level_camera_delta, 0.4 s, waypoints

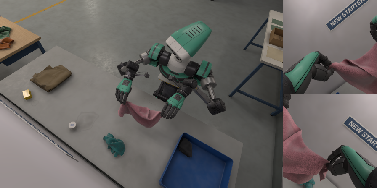R -67 750 458, -16 88 -44, -27 -47 -84, 0, tips 16 42 123, 21 57 126, 4 55 125, -13 50 122, -27 51 109. L 157 705 357, -38 81 -45, 52 58 62, 0, tips 17 -43 122, 20 -59 125, 4 -56 124, -12 -53 122, -27 -55 109. Base. Camera 1161, 4 82 57, 100 -5 0

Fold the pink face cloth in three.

R500498500500500500503t500495501i500500499m500504501r500509500l499509500 L500500500t500490496i500510497m500501500r500500500l500500500 B500500500
